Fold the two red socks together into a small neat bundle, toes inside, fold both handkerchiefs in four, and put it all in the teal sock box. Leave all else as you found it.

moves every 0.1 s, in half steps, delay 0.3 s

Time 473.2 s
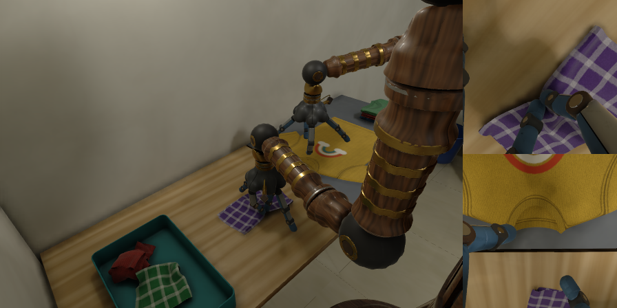C535 R561663499499600501489501401088t500447679i646500657m500554679r354500657e663568498 L514685437500600500422500438000t500514682i625500673m500497681r374500673e553613340

L500496497
hold
hold
hold
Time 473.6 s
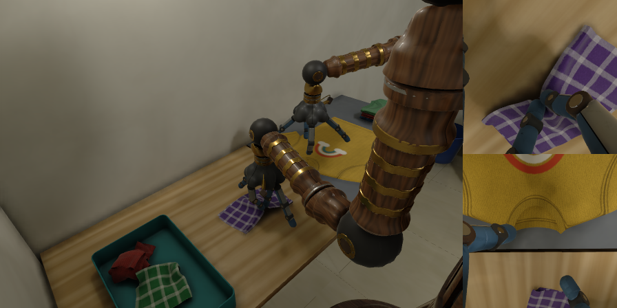C535 R561663499499600501489501401088t500447679i646500657m500554679r354500657e663568498 L513682438500600500422500438000t500514682i625500673m500497681r374500673e553613341

L499496499
L497490500
L494486503
L493486504
L496494501
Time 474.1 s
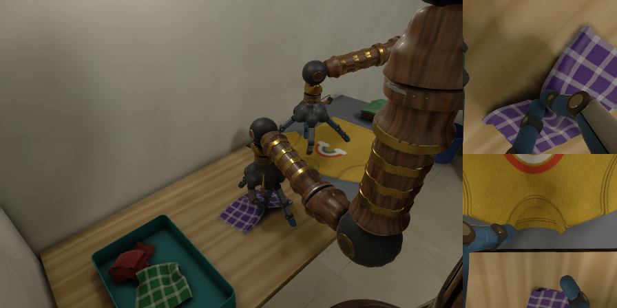C535 R561663499499600501489501401088t500447679i646500657m500554679r354500657e663568498 L513681438500600500422500438000t500514682i625500673m500497681r374500673e553613341

L499504499
L502508496
L502508496
hold
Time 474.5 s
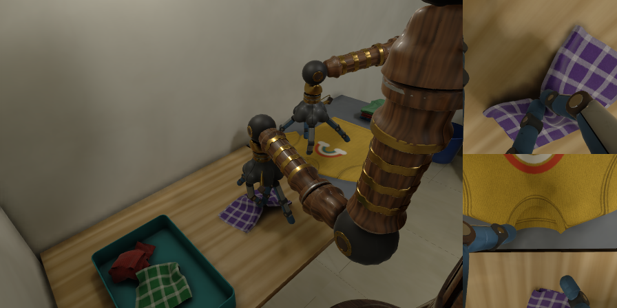C535 R561663499499600501489501401088t500447679i646500657m500554679r354500657e663568498 L512680439500600500422500438000t500514682i625500673m500497681r374500673e552612342

hold
hold
Lt500467476i505500496m500543465r495500496
Lt500487488m500518485
